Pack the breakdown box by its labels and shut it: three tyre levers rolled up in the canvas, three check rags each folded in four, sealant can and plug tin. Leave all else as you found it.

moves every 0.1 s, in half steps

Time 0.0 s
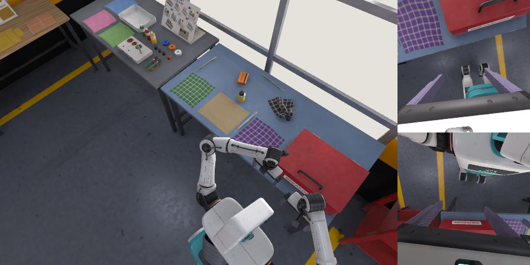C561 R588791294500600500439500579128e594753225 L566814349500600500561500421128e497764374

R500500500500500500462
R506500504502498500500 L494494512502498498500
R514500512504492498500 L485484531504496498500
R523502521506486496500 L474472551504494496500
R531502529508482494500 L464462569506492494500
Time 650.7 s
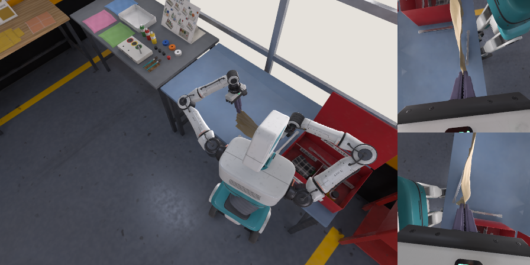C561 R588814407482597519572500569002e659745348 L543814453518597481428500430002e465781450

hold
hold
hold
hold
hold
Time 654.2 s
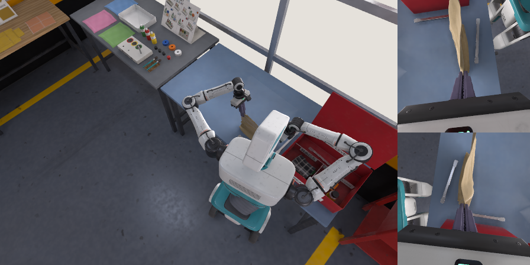C561 R597839416482597519572500569002e663757353 L552839462518597481428500431002e469788453

R504506504 L502506504
hold
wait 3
L500500500
hold
hold
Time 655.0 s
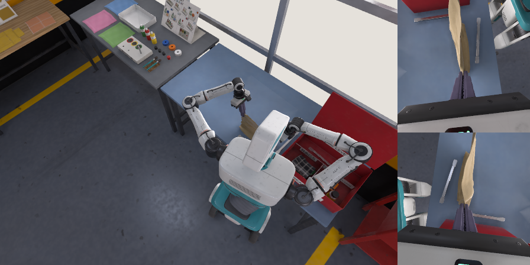C561 R597839416482597519572500569002e663757354 L552839462518597481428500430002e470788453

hold
R506506506 L506506506
R512514512 L512512512
R517520517 L519520517
R521524521 L521524521
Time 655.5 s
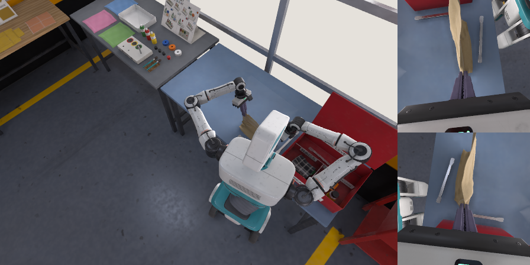C561 R599842418482597519572500569002e664759354 L555842465518597481428499430002e472789454

R523526523e502512506 L523526521
R525526523 L525526523
R525526523 L523526523
R525526523 L523526523
R523524521 L523526523
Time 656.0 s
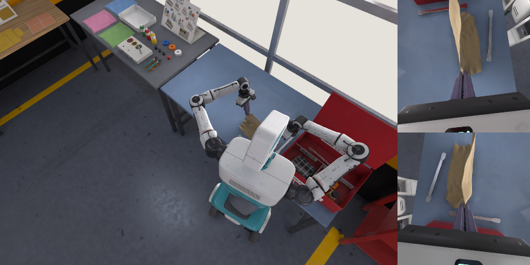C561 R607850425482597519572500570002e665764356 L562850471518597481428499431002e479792456

R523524521 L523526523
R523526523 L523524523
R523526523 L525524523
R523526523 L525526523
R525526523 L523526523e528502505
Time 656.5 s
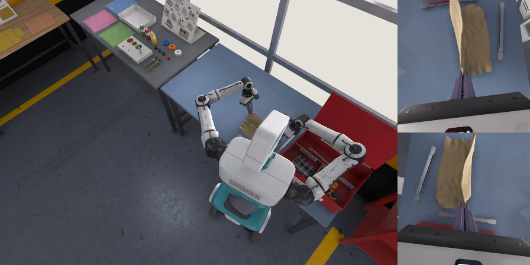C561 R613857431482597519572500570002e665770359 L568857478518597481428499431002e488795458

R525526523 L523526523
R523524523 L523524523
R523526521 L523526521
R523526521 L523526523
R523526523 L523526523
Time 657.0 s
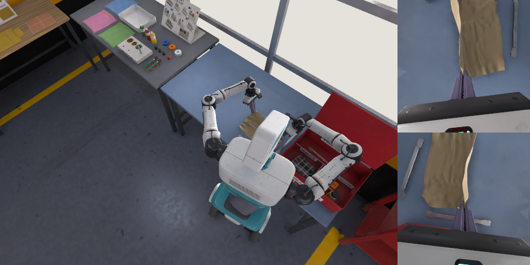C561 R619863437482597519572500570002e665776361 L574863483518597481428499431002e497797459

R523526523 L523526523
R525524523 L523526523502500500500
R525524523 L525524523
R521522521 L523522521
R519520519 L519520519
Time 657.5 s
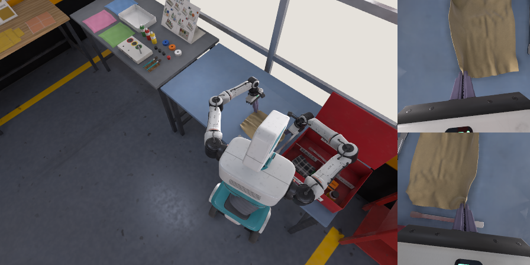C561 R626871444482597518572500570002e664782364 L581871490518597481428500431002e508800459

R517514515 L515516516
R512510512 L512512512
hold
R500502502
hold
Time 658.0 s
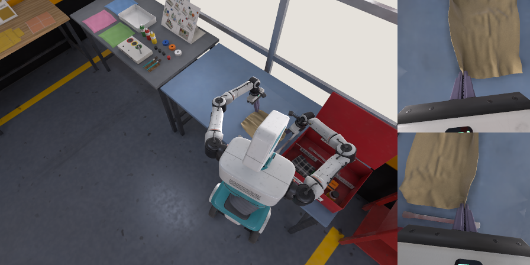C561 R628873446482597519572500569002e663784366 L583873492518597482428500431002e512801458

hold
hold
hold
L502500500
L502500502
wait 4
R502500500500500500530 L502500500500500500530
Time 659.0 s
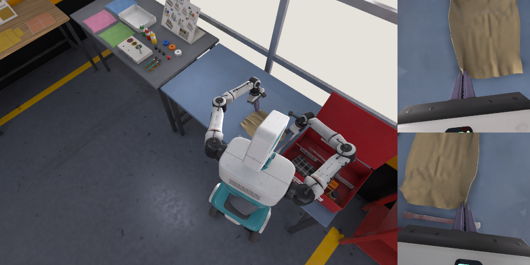C561 R628873446482597519572500569002e663784366 L583873492518597482428500431002e513801458

R502500502 L502500502
R504500504 L504498504
R504500504 L504498504
R504500504 L504500504
R504498504 L504500504
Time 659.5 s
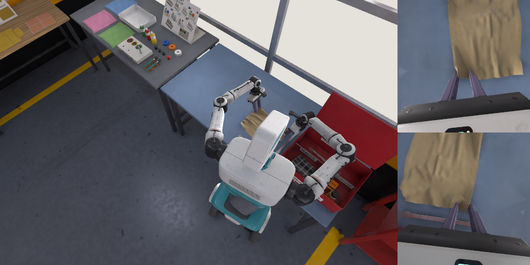C561 R629873446482597519572500569032e663784366 L584872493518597481428500431031e515801458

hold
R502500502 L502498502
hold
hold
hold
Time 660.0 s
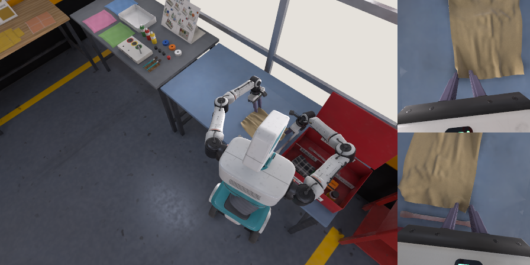C561 R630872447482597519572500569032e663784366 L585872494518597481428500431032e516801458

R500480500e498480500 L500482500
R500456500e500470496 L500460498
R498432496498500496500 L494442486
R498420488498502492500 L485438470502502502500e458466509
R495416480498502488500 L476448453504504504500
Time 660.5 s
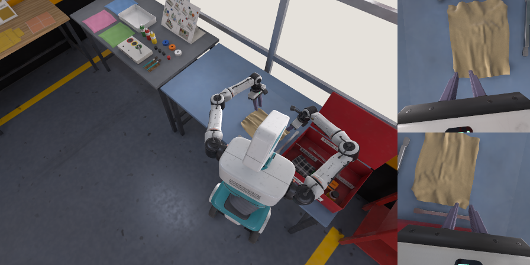C561 R629857445486597518572497569032e662775364 L583860489517597483427501431032e510795459

R495418472495504484500 L470462437504506504500
R495422466495504482500 L466470431502506504500
R499426460495504480500 L466474431502504506500
R520440451493506484500 L466474431504504506500
R540458443494506490500 L468474429504506506500
